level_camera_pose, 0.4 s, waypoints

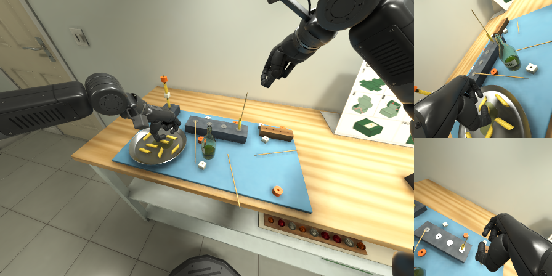R 166 168 399, -26 97 5, 22 1 97, 6, tips 18 32 107, 18 62 108, 6 44 74, -10 40 66, -21 39 60. L -130 340 354, -1 100 5, -72 3 -69, 9, tips 17 -31 107, 18 -64 108, 6 -44 75, -9 -41 65, -21 -39 59. Base. Head -8 35. Camera 408, 2 70 71, 100 -2 0
R541542350474597505522501597006t500500500i500500500m500500500r500500500l500500500 L468585338499600505428503431009t500500500i500500500m500500500r500500500l500500500 B500500500 E500500

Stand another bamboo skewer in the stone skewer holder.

R542542350474597505522501597006 L474585339498600509415503447005t500499500i500504500r500501501l500500501
